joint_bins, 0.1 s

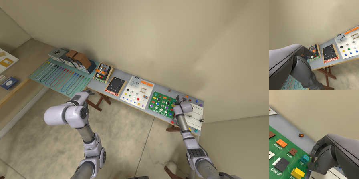R joints -2 18 77 -6 -40 38, 465 -459 68, 6 -4 -100, 88 -47 7, 24, tips 15 27 124, 22 67 125, 5 67 125, -11 40 66, -27 37 59. L joints 8 -1 139 2 -106 -9, 428 265 374, 7 6 -100, -99 15 -6, 96, tips 15 12 123, 26 -105 124, 5 -106 125, -16 -106 122, -40 -102 103. Torso joints 738. Base. Head -6 64. Camera 221 -6 930, 43 -4 -90, -10 -100 0

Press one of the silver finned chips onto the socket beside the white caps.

120 136 135 135 127 129 65 128 128 128 128 128 128 128 128 128 128 128 128 128 128 128 128 128 128 128 128 128 255 128 128 128 128 128 128 128 128 128 128 128 128 128 128 128 128 128 128 128 128 128
